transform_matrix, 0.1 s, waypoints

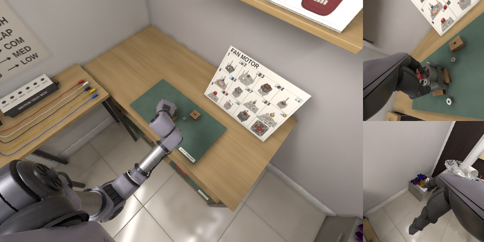R 403 -363 247, 31 13 -94, 38 -92 0, 96, tips 15 -12 123, 26 105 124, 5 106 125, -16 106 122, -40 102 103. L 449 376 107, -2 37 -93, -92 -36 -13, 11, tips 15 -28 124, 22 -64 125, 5 -43 74, -11 -40 66, -27 -38 59. Base. Head 43 63. Camera 206 43 833, 33 31 -89, 68 -73 0
right matrix: 0.869 0.384 0.312 0.403 0.361 -0.923 0.132 -0.363 0.338 -0.002 -0.941 0.247; gripper: 0.096; thumb: 0.015 -0.012 0.123; index: 0.026 0.105 0.124; middle: 0.005 0.106 0.125; ring: -0.016 0.106 0.122; little: -0.040 0.102 0.103
left matrix: 0.385 -0.923 -0.018 0.449 -0.855 -0.364 0.369 0.376 -0.347 -0.127 -0.929 0.107; gripper: 0.011; thumb: 0.015 -0.028 0.124; index: 0.022 -0.064 0.125; middle: 0.005 -0.043 0.074; ring: -0.011 -0.040 0.066; little: -0.027 -0.038 0.059
base: 0.000 0.000 0.000
head: 0.754 1.101

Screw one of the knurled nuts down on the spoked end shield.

right matrix: 0.871 0.384 0.307 0.403 0.359 -0.923 0.139 -0.362 0.336 -0.011 -0.942 0.247
left matrix: 0.383 -0.924 -0.015 0.449 -0.855 -0.361 0.372 0.377 -0.349 -0.130 -0.928 0.103; ring: -0.011 -0.040 0.065
base: 0.000 0.000 0.001
head: 0.750 1.101
